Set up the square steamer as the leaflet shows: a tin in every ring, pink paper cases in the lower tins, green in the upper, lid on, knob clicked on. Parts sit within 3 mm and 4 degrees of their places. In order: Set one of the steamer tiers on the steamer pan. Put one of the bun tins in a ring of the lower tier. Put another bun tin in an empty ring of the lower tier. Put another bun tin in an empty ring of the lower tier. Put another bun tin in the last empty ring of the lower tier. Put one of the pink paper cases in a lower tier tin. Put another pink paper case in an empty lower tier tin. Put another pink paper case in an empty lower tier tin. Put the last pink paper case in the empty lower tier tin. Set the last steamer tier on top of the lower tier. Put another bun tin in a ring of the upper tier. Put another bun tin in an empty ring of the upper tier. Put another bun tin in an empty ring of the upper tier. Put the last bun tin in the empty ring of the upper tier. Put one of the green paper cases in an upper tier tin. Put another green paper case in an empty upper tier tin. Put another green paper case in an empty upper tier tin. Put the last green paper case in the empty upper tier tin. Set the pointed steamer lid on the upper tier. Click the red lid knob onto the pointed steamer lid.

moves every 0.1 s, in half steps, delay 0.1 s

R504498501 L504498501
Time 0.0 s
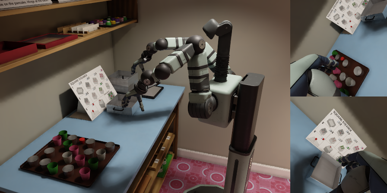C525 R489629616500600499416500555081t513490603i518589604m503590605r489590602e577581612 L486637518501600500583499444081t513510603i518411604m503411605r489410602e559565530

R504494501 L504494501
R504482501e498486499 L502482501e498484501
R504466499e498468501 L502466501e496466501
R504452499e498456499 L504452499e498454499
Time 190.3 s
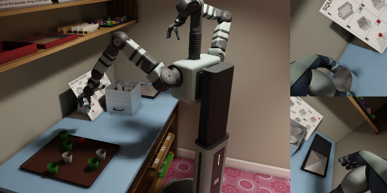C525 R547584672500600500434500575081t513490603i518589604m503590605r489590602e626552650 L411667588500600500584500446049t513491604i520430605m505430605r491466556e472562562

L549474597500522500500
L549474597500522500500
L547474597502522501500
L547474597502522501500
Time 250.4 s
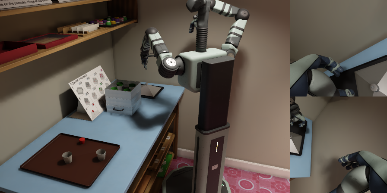C525 R590584712500600500455500589081t513490603i518589604m503590605r489590602e661552671 L500658740500600500510500401039t513486605i520435605m506435605r491466556e512574653

hold
hold
hold
L498522493
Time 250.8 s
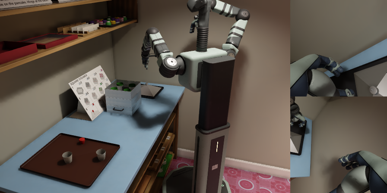C525 R592584713500600499455500589081t513490603i518589604m503590605r489590602e661552671 L501658741500600500510500401039t513486605i520435605m506435605r491466556e512575654

L499548496
R500500500 L501576498
L501586498
L501584496
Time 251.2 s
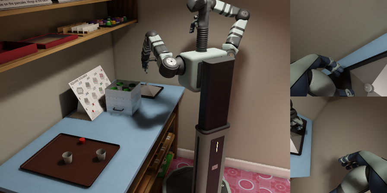C525 R591584713500600499455500589081t513490603i518589604m503590605r489590602e661552671 L501672740500600500510500401039t513486605i520435605m506435605r491466556e511583657

L499568496
L499548496
L499530496
L501514496
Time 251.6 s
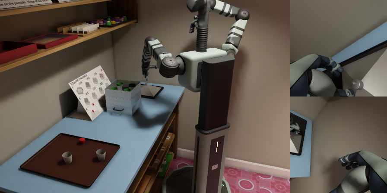C525 R591584713500600500455500589081t513490603i518589604m503590605r489590602e661552671 L501683740500600500510500401039t513486605i520435605m506435605r491466556e510589660

hold
hold
hold
L499518498
L499536498
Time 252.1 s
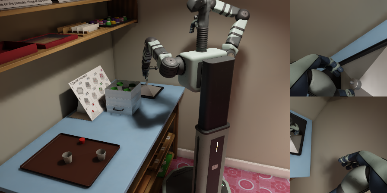C525 R591584713500600499455500589081t513490603i518589604m503590605r489590602e661552671 L501684740500600500510500401039t513486605i520435605m506435605r491466556e510592661

L499542498
L499536498
L499526496
L501514496
